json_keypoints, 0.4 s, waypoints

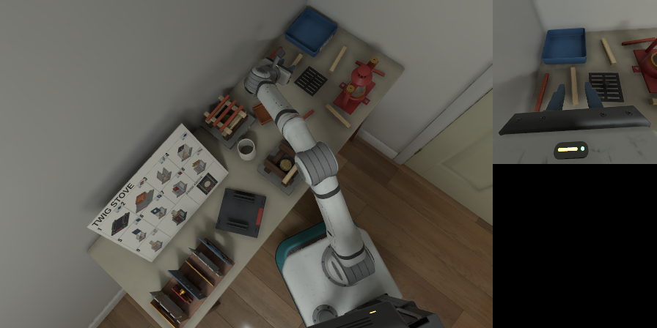R 782 -125 95, 37 -66 -65, -88 -48 0, 38. Camera 142 218 1340, 28 -4 -96, -42 -90 -9
{"arm": {"points": [738.1, -45.1, 173.2, 807.7, -110.8, 95.2, 756.8, -138.9, 95.1]}}

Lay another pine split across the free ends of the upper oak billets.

{"arm": {"points": [743.0, -46.4, 147.2, 813.2, -111.9, 69.6, 762.5, -140.3, 69.4]}}
